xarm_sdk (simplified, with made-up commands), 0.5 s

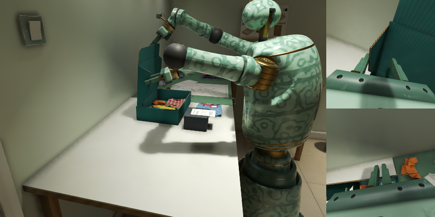R 703 -56 1146, 70 12 -71, 19 -98 2, 9. L 614 169 995, 87 37 -32, 39 -92 2, 58. Base. Camera 91 1106 1266, 40 -84 -37, -91 -42 0
right.set_servo_cartesian([703.3, -56.4, 1145.7, 178.4, -44.9, 12.3])
right.set_gripper_position(66)
left.set_servo_cartesian([614.2, 168.9, 995.2, 177.2, -71.1, 25.7])
left.set_gripper_position(447)
base.move(0.0, 0.0, 0.0)

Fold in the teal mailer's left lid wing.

right.set_servo_cartesian([703.8, -56.2, 1144.6, 178.2, -44.9, 12.3])
right.set_gripper_position(72)
left.set_servo_cartesian([603.7, 179.5, 997.2, 179.1, -71.0, 10.0])
left.set_gripper_position(478)
base.move(0.0, -0.1, 0.0)
